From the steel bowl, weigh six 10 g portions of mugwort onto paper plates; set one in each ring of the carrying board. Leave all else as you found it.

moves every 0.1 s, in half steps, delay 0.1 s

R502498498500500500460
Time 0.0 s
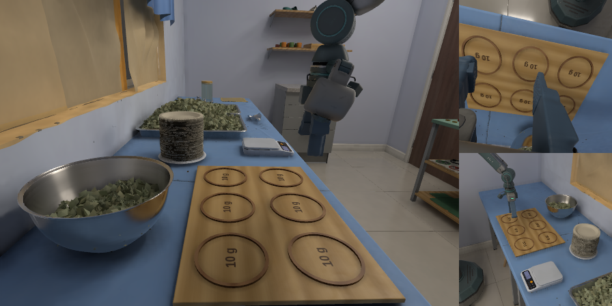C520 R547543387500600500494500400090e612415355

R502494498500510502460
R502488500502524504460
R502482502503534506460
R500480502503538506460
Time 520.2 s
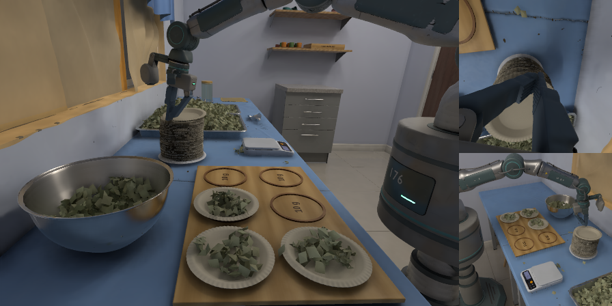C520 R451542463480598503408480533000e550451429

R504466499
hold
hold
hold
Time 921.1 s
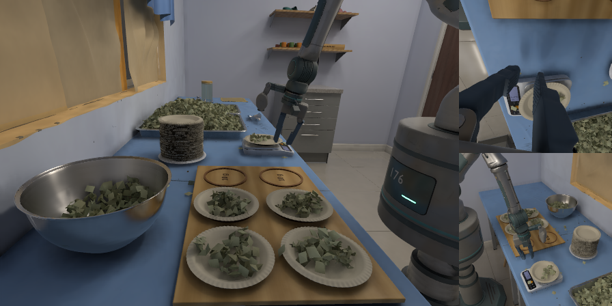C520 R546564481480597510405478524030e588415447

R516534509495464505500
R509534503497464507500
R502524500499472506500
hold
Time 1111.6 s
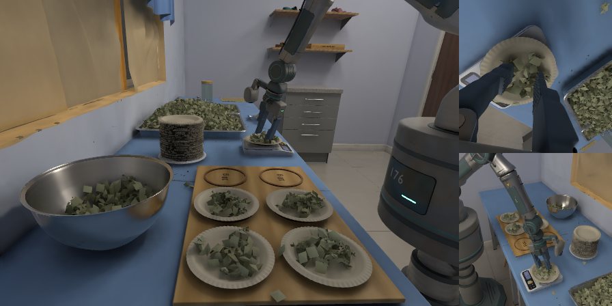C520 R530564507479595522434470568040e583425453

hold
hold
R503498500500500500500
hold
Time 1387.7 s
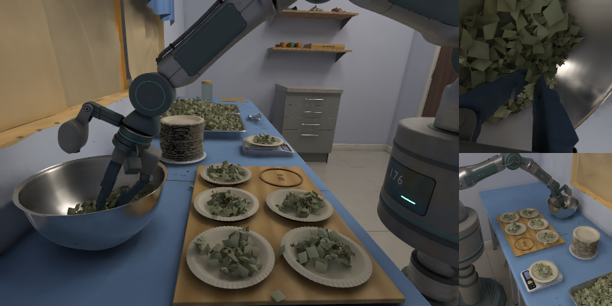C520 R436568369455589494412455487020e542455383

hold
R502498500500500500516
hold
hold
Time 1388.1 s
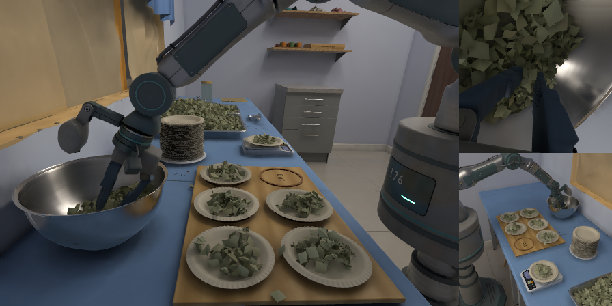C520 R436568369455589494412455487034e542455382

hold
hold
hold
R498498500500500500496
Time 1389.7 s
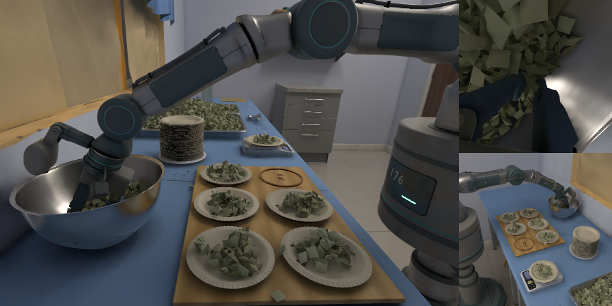C520 R422578363452587493414452487007e538480380

R510508503498500512500
R508504503
hold
hold
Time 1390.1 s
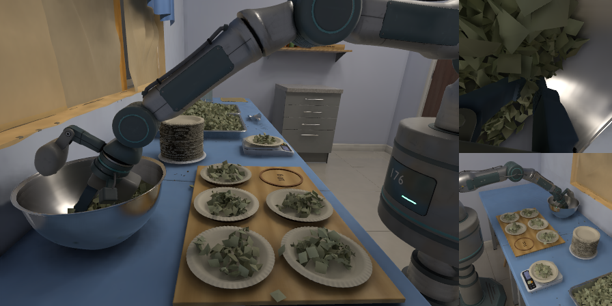C520 R423578364446584492417445487007e539475380

R502496502500500502500
R502486502499500504500
R502470500497500508500
R502454500496500512500
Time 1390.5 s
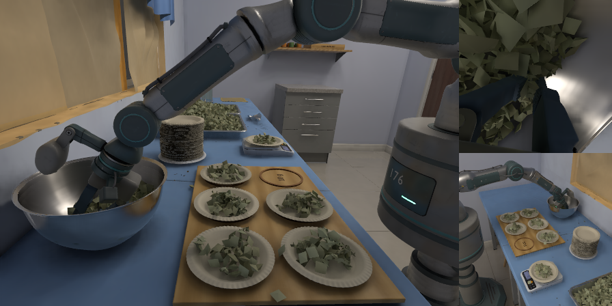C520 R423577364445583492418444487007e539473380

R502438500498500514500
R502430500498502516500
R508424501497502520500
R516420502497500522500
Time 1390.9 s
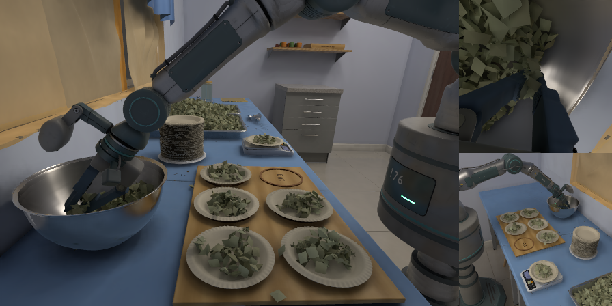C520 R423566364436577491424436489007e541462381

R520416501497500522500
R522414501497500522500
R524416501497502522500
R524420503497502522500
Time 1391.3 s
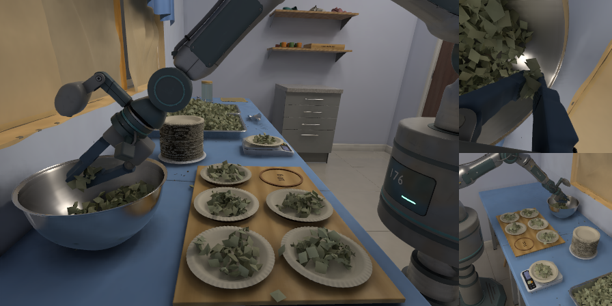C520 R427549364425565490435424491007e546446381

R516448502
R506478501
R500498500500500500500
hold
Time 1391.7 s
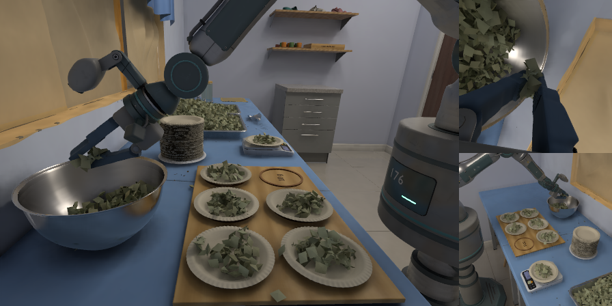C520 R429541364420559490441420492007e550437381

hold
hold
hold
hold
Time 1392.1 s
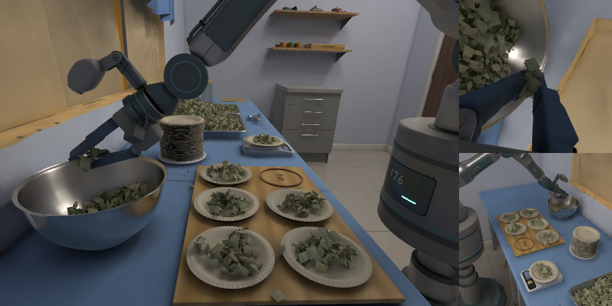C520 R429541364420559490441419492007e550438381

hold
hold
hold
R508508501
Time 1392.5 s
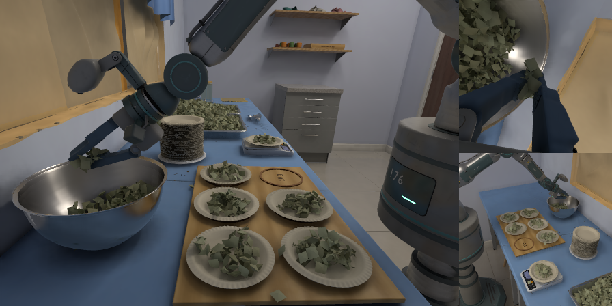C520 R429541364420559490441419492007e550438381

R514520502
R518530502
R516526504500500500507
R512516503
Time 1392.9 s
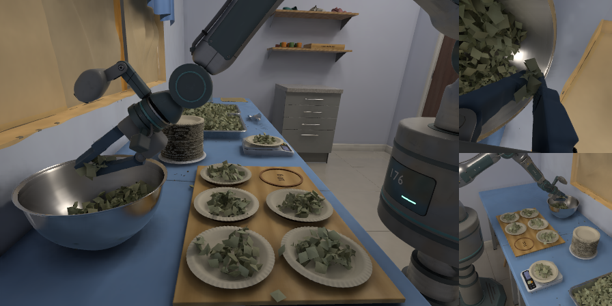C520 R431546364420559490441419492007e549439381

hold
hold
hold
hold
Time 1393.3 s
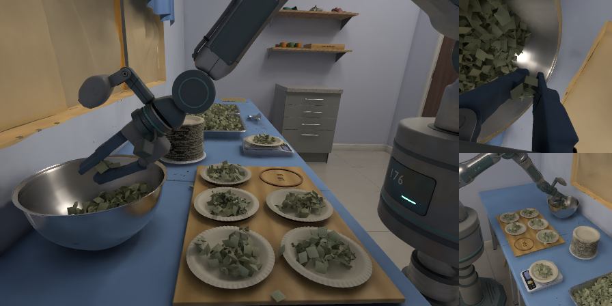C520 R432547364420559490441419492014e549440381

hold
hold
hold
hold
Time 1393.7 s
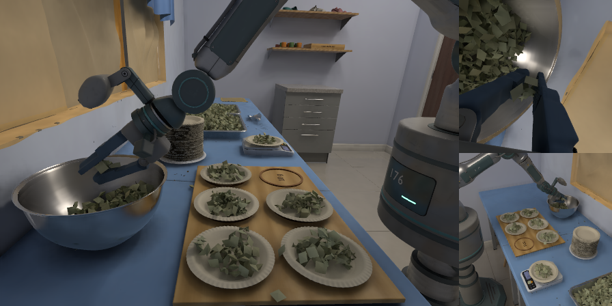C520 R432547364420559490441420492014e549440381

hold
hold
hold
hold
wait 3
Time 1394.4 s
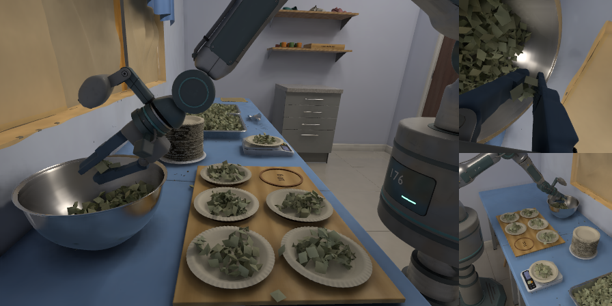C520 R432547364420559490441420492014e549440381

hold
hold
hold
hold
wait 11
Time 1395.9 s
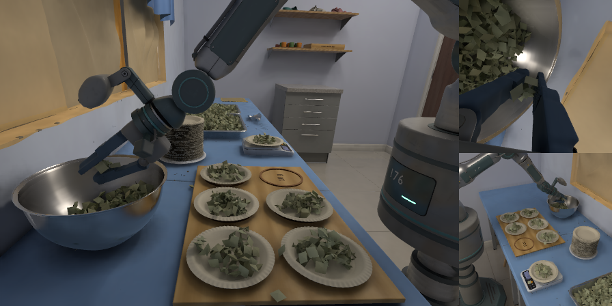C520 R432547364420559490441420492014e549440381

hold
hold
hold
hold
hold
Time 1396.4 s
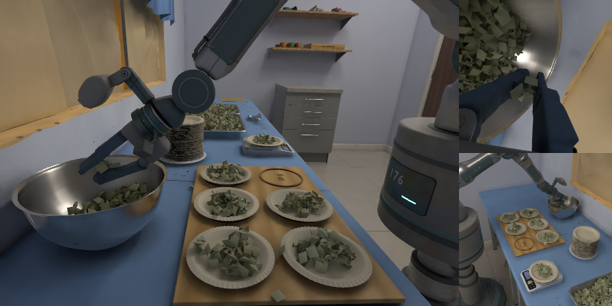C520 R432547364420559490441420492014e549440381

hold
hold
hold
hold
hold
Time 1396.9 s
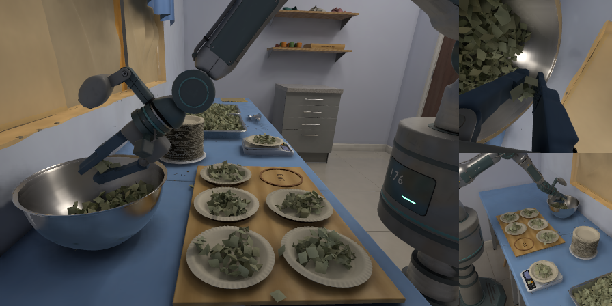C520 R432547364420559490441420492014e549440381

hold
hold
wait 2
R502496500500500500495
hold
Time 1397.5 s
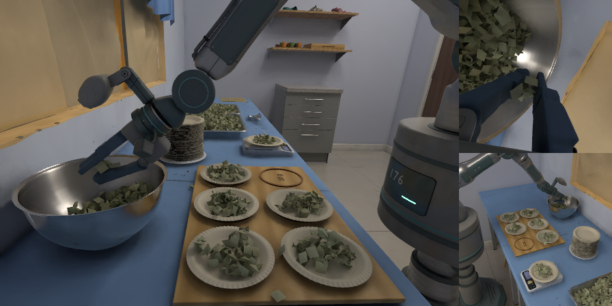C520 R432547364420559490441420492014e549440381

hold
R502498500
hold
hold
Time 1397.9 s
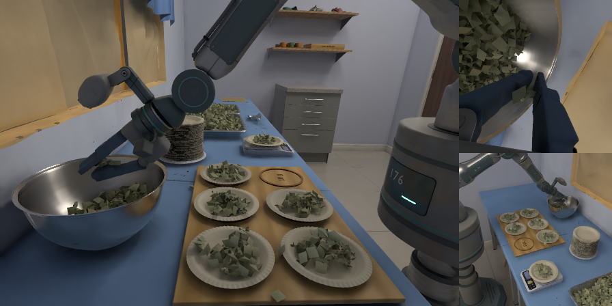C520 R432547364420559490441420492007e549440381

hold
hold
R500490500
R494480499
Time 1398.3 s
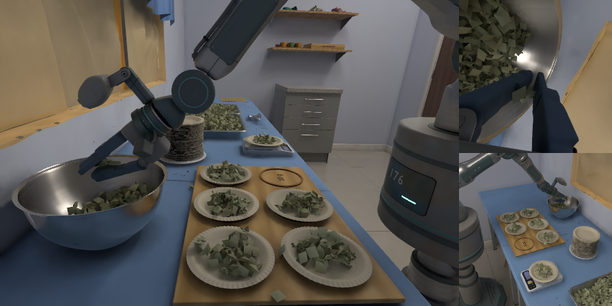C520 R432547364420559490441420492007e549440381

R488468499
R486466498
R490470499
R496484500
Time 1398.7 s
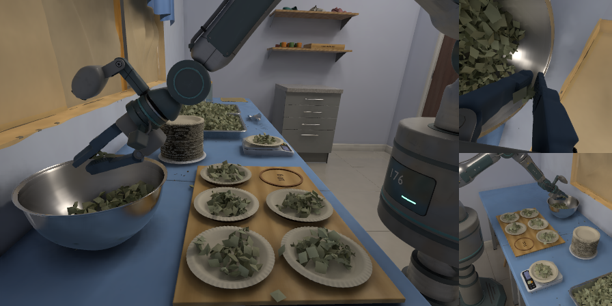C520 R430543364420559490441420492007e550438381

hold
hold
hold
hold
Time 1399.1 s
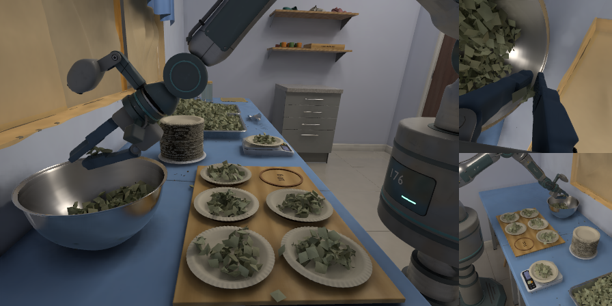C520 R429541364420559490441420492007e550438381

hold
R518518466
R530536449
R520534515
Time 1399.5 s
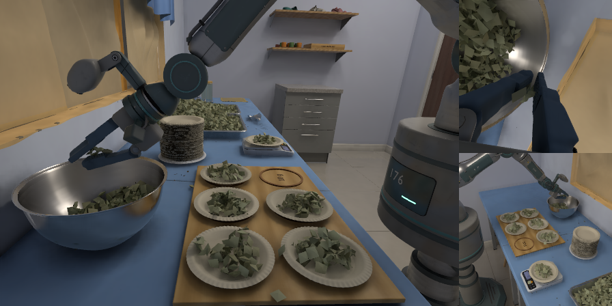C520 R430542362420559490441419493007e550438380

R498510595
R497496544
R512496437
R507496459
